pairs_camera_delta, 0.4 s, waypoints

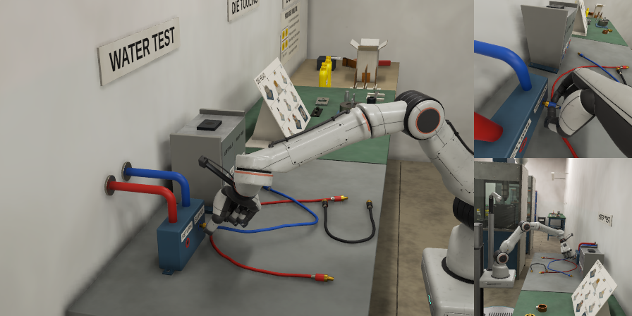R -69 187 1575, -48 80 36, 24 -27 93, 3, tips 26 49 154, 26 81 157, 9 65 89, -14 61 79, -31 59 72. Base. Camera 777, -2 -94 -35

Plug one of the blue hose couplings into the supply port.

position x=-4 y=-1 z=+0 rotation rx=+0.0 ry=+0.5 rz=+0.2 grip=-3 thumb thumb_x=+4 thumb_y=+25 thumb_z=-13 index index_x=+5 index_y=-24 index_z=-15 middle middle_x=+0 middle_y=-1 middle_z=+1 ring ring_x=+0 ring_y=-1 ring_z=+2 little little_x=+1 little_y=+0 little_z=+1 | base forward=+0 left=+0 turn_left=+0.0
